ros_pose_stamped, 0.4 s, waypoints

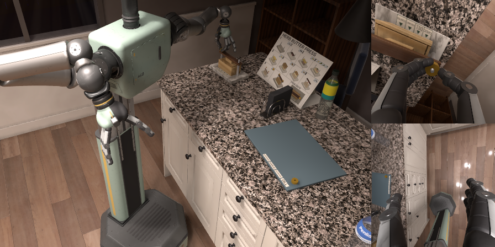R 379 -384 452, 43 8 -90, -38 -89 -26, 126, tips 0 -75 145, 23 74 147, 0 74 147, -23 74 147. L -26 870 140, 2 0 -100, -100 5 -2, 21, tips 0 18 144, 23 -8 144, 0 -21 147, -23 -77 145. Base. Camera 980 -928 1187, -45 63 -63, 81 59 1
right_pose: {position: {x: 0.3785, y: -0.3838, z: 0.4519}, orientation: {x: -0.949, y: 0.221, z: -0.204, w: 0.090}}
right_gripper: {position: 0.1261}
right_thumb: {thumb_x: 0.0000, thumb_y: -0.0753, thumb_z: 0.1451}
right_index: {index_x: 0.0230, index_y: 0.0737, index_z: 0.1467}
right_middle: {middle_x: 0.0000, middle_y: 0.0737, middle_z: 0.1467}
right_ring: {ring_x: -0.0230, ring_y: 0.0737, ring_z: 0.1467}
left_pose: {position: {x: -0.0256, y: 0.8697, z: 0.1404}, orientation: {x: -0.689, y: 0.725, z: -0.005, w: 0.006}}
left_gripper: {position: 0.0207}
left_thumb: {thumb_x: 0.0000, thumb_y: 0.0177, thumb_z: 0.1441}
left_index: {index_x: 0.0230, index_y: -0.0082, index_z: 0.1436}
left_middle: {middle_x: 0.0000, middle_y: -0.0207, middle_z: 0.1467}
left_ring: {ring_x: -0.0230, ring_y: -0.0773, ring_z: 0.1449}
base: {forward: 0.0000, left: 0.0000, turn_left: 0.000}

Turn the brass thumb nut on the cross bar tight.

right_pose: {position: {x: 0.3789, y: -0.3838, z: 0.4517}, orientation: {x: -0.949, y: 0.221, z: -0.204, w: 0.090}}
right_index: {index_x: 0.0230, index_y: 0.0736, index_z: 0.1468}
right_middle: {middle_x: 0.0000, middle_y: 0.0736, middle_z: 0.1468}
right_ring: {ring_x: -0.0230, ring_y: 0.0736, ring_z: 0.1468}
left_pose: {position: {x: -0.0248, y: 0.8674, z: 0.1393}, orientation: {x: -0.679, y: 0.734, z: 0.000, w: 0.008}}
left_gripper: {position: 0.0221}
left_thumb: {thumb_x: 0.0000, thumb_y: 0.0187, thumb_z: 0.1441}
left_index: {index_x: 0.0230, index_y: -0.0093, index_z: 0.1437}
left_middle: {middle_x: 0.0000, middle_y: -0.0219, middle_z: 0.1467}
left_ring: {ring_x: -0.0230, ring_y: -0.0774, ring_z: 0.1449}
